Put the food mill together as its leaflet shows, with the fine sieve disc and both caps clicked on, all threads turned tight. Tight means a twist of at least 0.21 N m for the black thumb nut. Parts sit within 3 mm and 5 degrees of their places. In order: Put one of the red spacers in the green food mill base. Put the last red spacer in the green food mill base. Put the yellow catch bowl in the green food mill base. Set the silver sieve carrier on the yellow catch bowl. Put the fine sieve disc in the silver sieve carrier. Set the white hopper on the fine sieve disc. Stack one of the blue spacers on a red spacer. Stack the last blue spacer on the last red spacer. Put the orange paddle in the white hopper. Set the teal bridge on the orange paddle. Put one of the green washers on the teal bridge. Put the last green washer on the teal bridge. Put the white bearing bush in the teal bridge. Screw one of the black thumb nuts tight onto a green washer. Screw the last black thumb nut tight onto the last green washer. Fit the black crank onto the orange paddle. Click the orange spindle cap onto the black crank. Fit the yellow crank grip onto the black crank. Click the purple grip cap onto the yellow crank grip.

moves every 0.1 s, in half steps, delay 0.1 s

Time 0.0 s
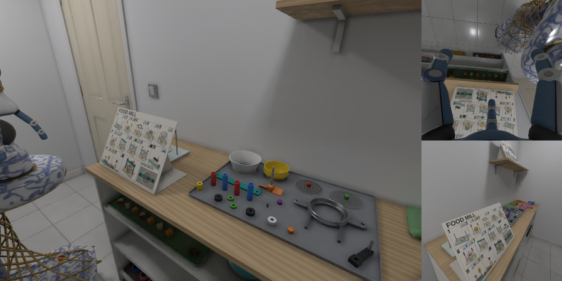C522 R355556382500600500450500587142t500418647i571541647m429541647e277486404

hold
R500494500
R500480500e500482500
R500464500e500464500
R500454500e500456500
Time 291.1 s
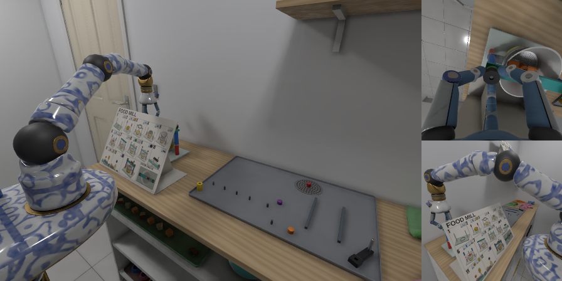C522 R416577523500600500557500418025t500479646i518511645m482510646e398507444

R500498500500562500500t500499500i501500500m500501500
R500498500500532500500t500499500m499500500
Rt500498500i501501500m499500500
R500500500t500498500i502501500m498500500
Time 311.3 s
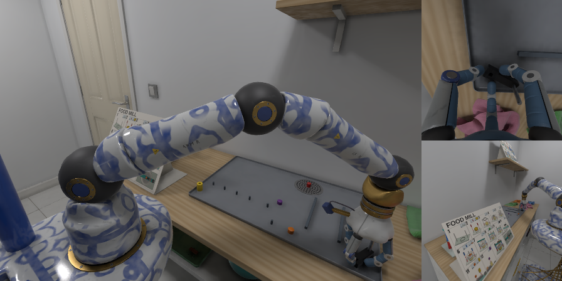C522 R595616341500600499589501546030t500477646i520512646m480511646e521519341

Rt500499501m499501501
hold
Rt500505500i496497500m505497500
hold
Rt500503500i498499500m502499500
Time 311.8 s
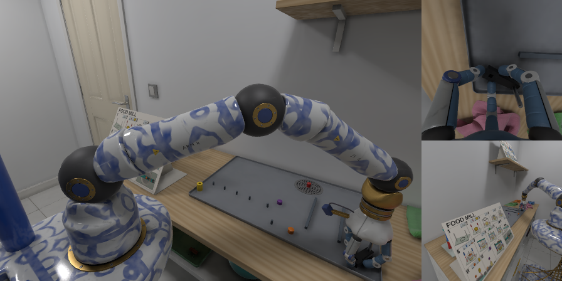C522 R595617341500600499589500546029t500477647i520511647m481511647e522520341

Rt500504498i494497497m507496497
Rt500509495i487493493m513493493
Rt500512494i483491491m517491490
hold
hold
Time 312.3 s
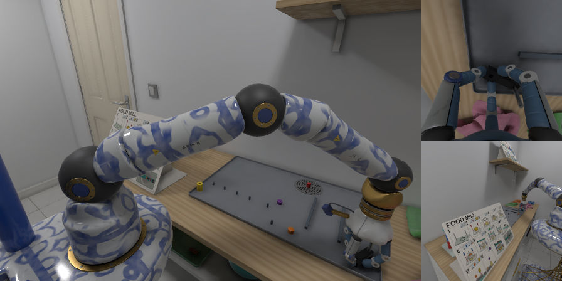C522 R595617341500600499589500546024t500480646i518510646m483510647e522520341

R500486500
R497468503m515492492
R485450514
R471442531
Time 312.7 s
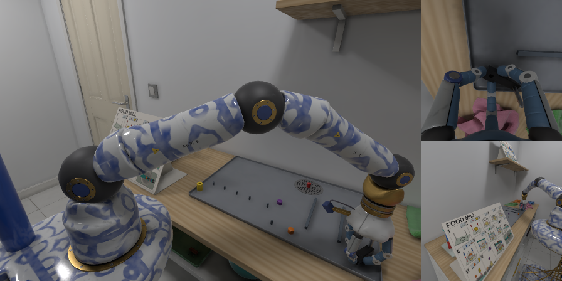C522 R595613341500600499589500546023t500481646i518509646m483509646e521518341

R454448552500510500500
R439460573500520500500
R427462583500522500500
R421460588499522502500
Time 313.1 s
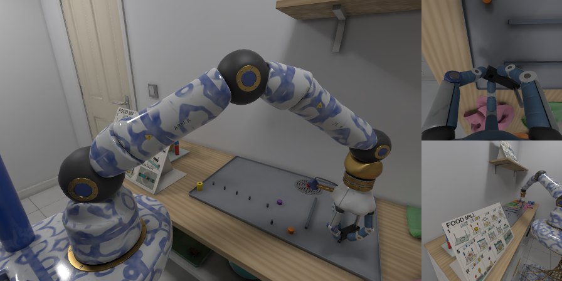C522 R588604349501600499591500541023t500481646i518509646m483509646e513504347

R418460591501522503500
R419462594501520503500
R420460592499520502500
R420460592499520502500
